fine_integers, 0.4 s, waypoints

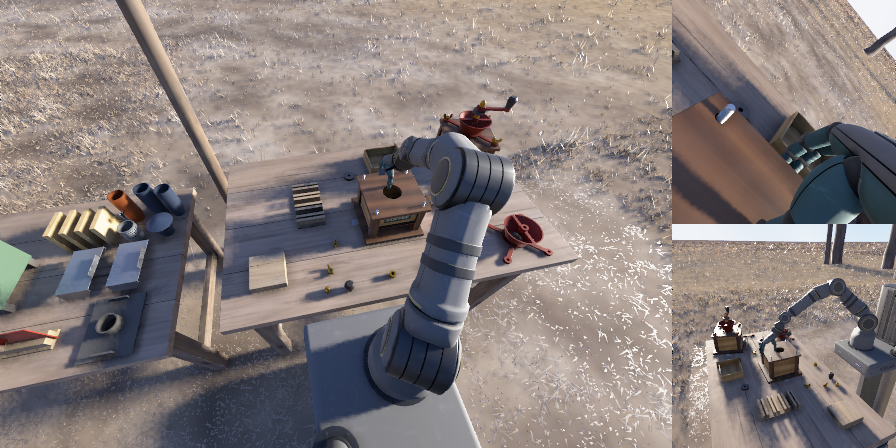R 593 -146 918, -1 0 -100, 100 0 -1, 59, tips 13 3 105, 18 74 105, 4 75 105. Base. Head -11 54. Camera 11 144 1526, 57 -12 -81, -20 -98 0
59273,-14575,91796,-22214,-22130,144,5870,1273,327,10480,1794,7430,10545,415,7485,10533,0,0,0,-2002,9481

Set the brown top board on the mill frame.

59274,-14598,94532,-22188,-22108,195,6462,1270,91,10470,1901,7733,10542,411,7828,10526,17,-5,3,-2001,9451
